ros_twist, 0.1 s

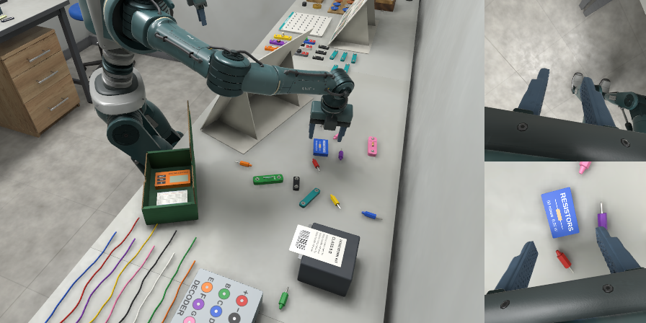R 501 -468 880, 10 19 -98, 87 -49 -1, 74. L 345 343 949, 15 1 -99, 0 -100 -1, 40. Base. Camera -21 -1181 1558, 25 69 -68, 94 -34 0

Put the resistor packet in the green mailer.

right_twist: {linear: {x: 0.030, y: 0.084, z: -0.129}, angular: {x: 0.00, y: 0.00, z: 0.00}}
right_gripper: {position: 0.074}
left_twist: {linear: {x: 0.000, y: 0.000, z: 0.000}, angular: {x: 0.00, y: 0.00, z: 0.00}}
left_gripper: {position: 0.040}
cmd_vel: {linear: {x: 0.000, y: 0.000}, angular: {z: 0.00}}
